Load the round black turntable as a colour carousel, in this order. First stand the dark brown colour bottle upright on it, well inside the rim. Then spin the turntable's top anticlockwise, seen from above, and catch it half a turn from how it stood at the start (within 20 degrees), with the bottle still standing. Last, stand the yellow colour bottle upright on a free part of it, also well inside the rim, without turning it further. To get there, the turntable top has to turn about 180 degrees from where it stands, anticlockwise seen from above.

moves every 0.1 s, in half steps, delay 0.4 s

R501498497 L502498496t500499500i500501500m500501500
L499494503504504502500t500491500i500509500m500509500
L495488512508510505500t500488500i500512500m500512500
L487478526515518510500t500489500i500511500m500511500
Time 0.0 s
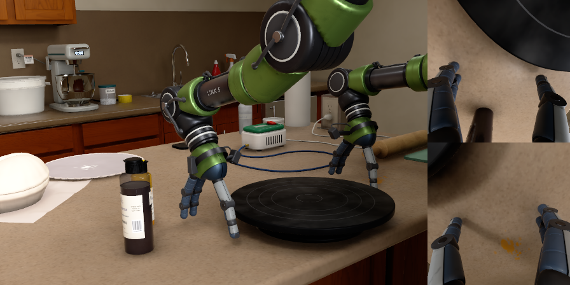C511 R586585547490599504460493591126t500425646i512574647m488574647e632505491 L497585480500600500560500420126t500575645i512426647m488426647e536498429

L483468538523524512500t500489500i500511500m500511500
L482460545530528515500t500489500i500511500m500511500
L483450547535528516500t500489500i500510500m500510500
L488446539540522516500t500494500i500504500m500504500
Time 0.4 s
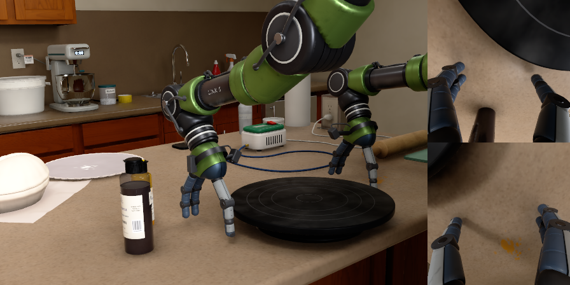C511 R586585547490599504460493591126t500425646i512574647m488574647e632505491 L497584482499600502558503419111t500565646i512436647m488436647e537499429

L492440530546514515500t500498500i500502500m500502500
L499438514547504509500t500494500i500505500m500505500
L504438500550494506500t500485499i500512500m500512500
L508440486546486499500t500497500i500502500m500502500
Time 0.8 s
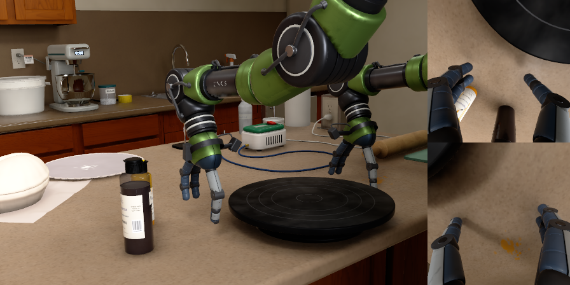C511 R586585547490599504460493591126t500425646i512574647m488574647e632505491 L493578489492598519545520413086t500552646i512449647m488449647e540503426

L511444475544478495500t500505500i500497500m500497500
L510446469541474490500
L511450463539470487500
L509452460535468481500
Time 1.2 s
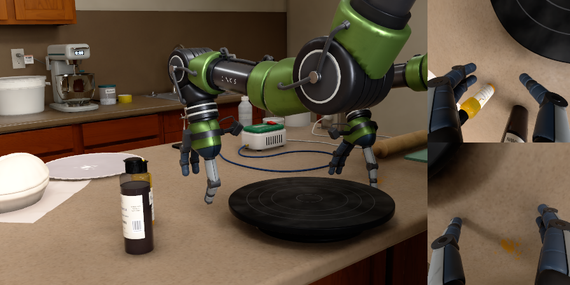C511 R586585547490599504460493591126t500425646i512574647m488574647e632505491 L493569493488591541541542419074t500545646i512454647m488454647e546511416

L510456457534466480500
L507458457531466477500
L506460455528466477500
L502462452527466475500
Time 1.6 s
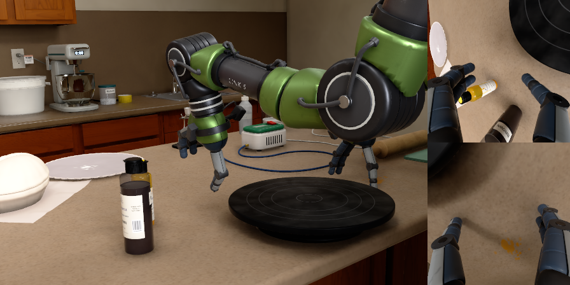C511 R586585547490599504460493591126t500425646i512574647m488574647e631505492 L494560489485580559552557436081t500550646i512451647m488451647e551518404

L500466453524464474500
L498468453523464472500
L493470453520464472500
L489474451519464470500
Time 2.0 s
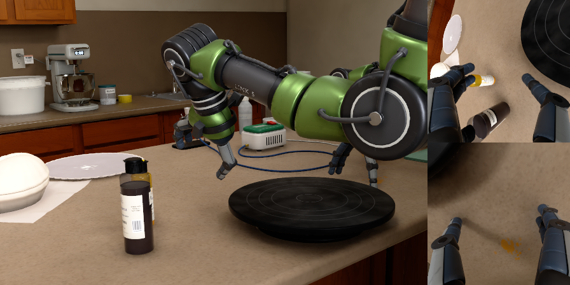C511 R586585547490599504460493591126t500425646i512574647m488574647e631505492 L495552482481569569571559461082t500550646i512451647m488451647e556522395

L485476451519464470500
L482480450517464469500
L478484450517464469500
L472488449514464469500
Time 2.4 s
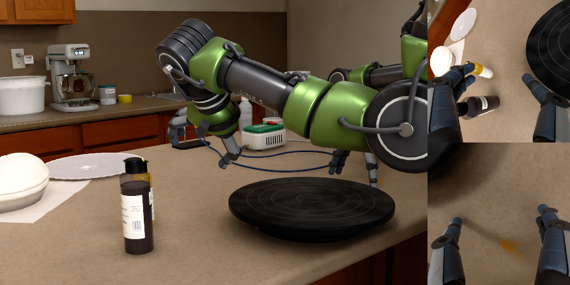C511 R586585547490599504460493591126t500425646i512574647m488574647e631505492 L494547474476564573585550484082t500550646i512451647m488451647e561523388

L467492448514462469500
L461496446512462470500
L456502445510462469500
L449508442510462469500
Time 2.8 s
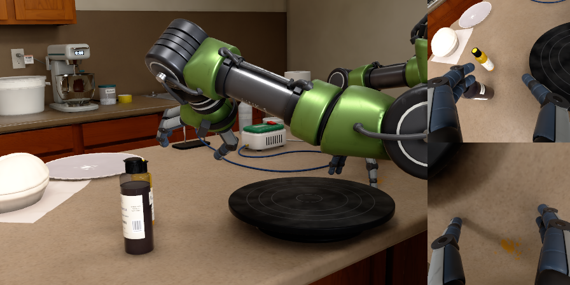C511 R586585547490599504460493591126t500425646i512574647m488574647e631505492 L491544467472561574593535506082t500550646i512451647m488451647e563524384

L441512439508460470500
L442514441505464474500
L449516449504470479500
L464512463503478485500
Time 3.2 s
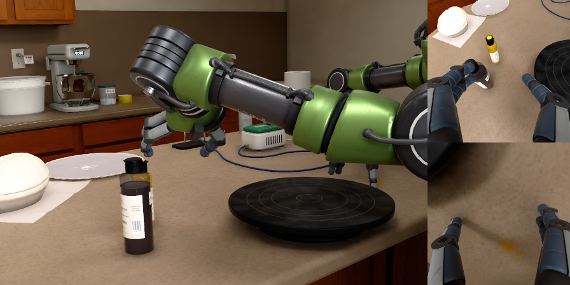C511 R586585547490599504460493591126t500425646i512574647m488574647e631505492 L485544459468561572595519525082t500550646i512451647m488451647e564525381

L481506479
hold
hold
hold
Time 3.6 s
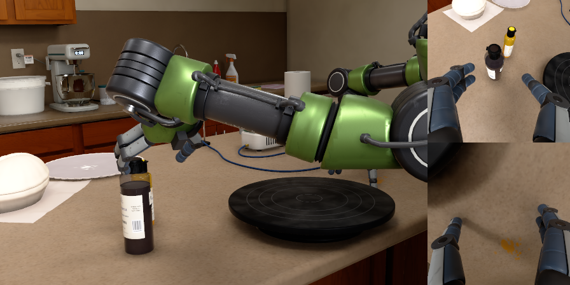C511 R586585547490599504460493591126t500425646i512574647m488574647e631505492 L475546449464564567589502546082t500550646i512451647m488451647e562524381

hold
hold
hold
L503498498
hold
